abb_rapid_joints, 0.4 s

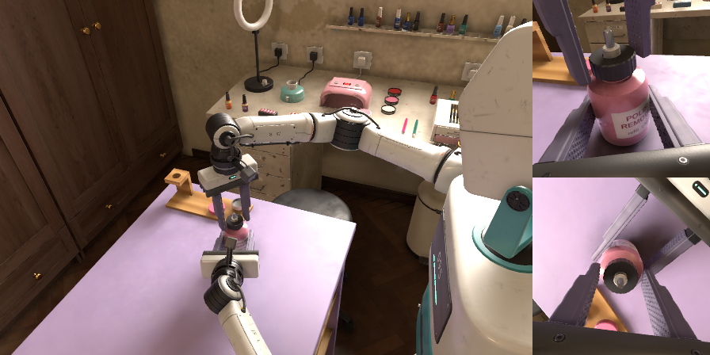R joints 93 27 -79 64 -93 102 -98, 580 -198 903, 0 0 -100, 70 71 0, 54. L joints 51 1 -52 64 -96 41 -49, 582 -207 835, 24 -91 -34, -97 -26 0, 63. Torso joints 256. Base. Camera 274 448 1594, 25 -74 -62, -96 -28 -4
T_ROB_R: MoveAbsJ [93.0,26.6,-79.1,64.5,-92.9,102.1,-97.6], vmax, fine, tool0;
T_ROB_R: g_MoveTo 54.2;
T_ROB_L: MoveAbsJ [50.8,0.8,-51.6,64.0,-95.8,41.1,-48.9], vmax, fine, tool0;
T_ROB_L: g_MoveTo 62.8;
Set_torso [255.9];
Set_base [0.0,0.0,0.0];

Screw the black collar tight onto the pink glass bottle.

T_ROB_R: MoveAbsJ [93.3,26.6,-79.6,64.3,-92.3,101.9,-150.4], vmax, fine, tool0;
T_ROB_R: g_MoveTo 38.2;
T_ROB_L: MoveAbsJ [50.7,0.8,-51.6,64.0,-95.9,41.0,-49.1], vmax, fine, tool0;
T_ROB_L: g_MoveTo 58.0;
